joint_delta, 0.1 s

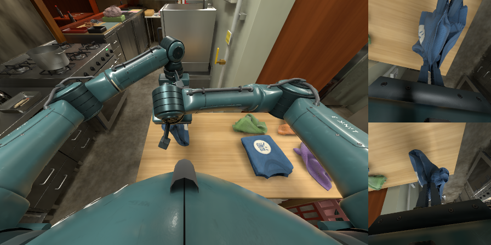R joints 81 10 -86 114 52 -102 97, 415 35 1071, 53 1 -85, -2 100 0, 7. L joints 79 11 -69 72 73 -104 58, 530 38 1069, 0 0 -100, -3 100 0, 8. Torso joints 489. Base. Head 0 49. Camera 108 0 1414, 66 0 -75, 0 -100 0

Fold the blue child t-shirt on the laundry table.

R502526502521502525459501 L498501504503497494539497 B500500500 E500500
